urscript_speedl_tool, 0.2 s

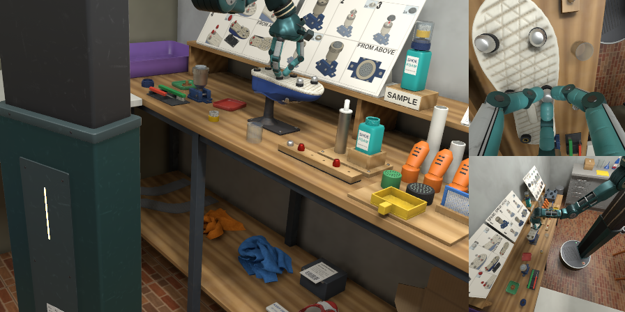R 150 321 1436, -7 100 1, -100 -7 -5, 13, tips 0 -14 151, 13 8 152, -13 8 152. Base. Camera 504, 2 38 93, 100 -6 0

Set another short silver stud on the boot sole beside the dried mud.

speedl(in_tool([0.000, 0.001, 0.002, -0.18, -0.19, 2.10]), a=5)
rq_move(255)
set_thumb([0.000, -0.001, 0.005])
set_index([0.000, 0.000, 0.000])
set_middle([0.000, 0.000, 0.000])
set_base([0.000, 0.000, 0.00])
